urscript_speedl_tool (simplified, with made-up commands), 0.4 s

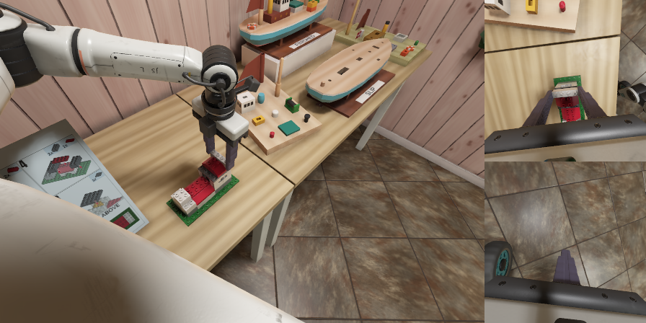R 385 972 -252, 32 94 6, 85 -26 -45, 0. L -59 467 382, -7 99 7, 73 10 -68, 63. Base. Head 25 52. Camera 1305, 0 79 62, 100 0 0

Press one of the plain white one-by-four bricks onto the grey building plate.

right: speedl(in_tool([0.000, 0.000, 0.000, 0.00, 0.00, 0.00]), a=5)
right: rq_move(255)
left: speedl(in_tool([0.000, 0.002, 0.035, 0.00, 0.00, 0.00]), a=5)
left: rq_move(148)
set_base([0.000, 0.000, 0.000])
set_head([0.00, 0.00])
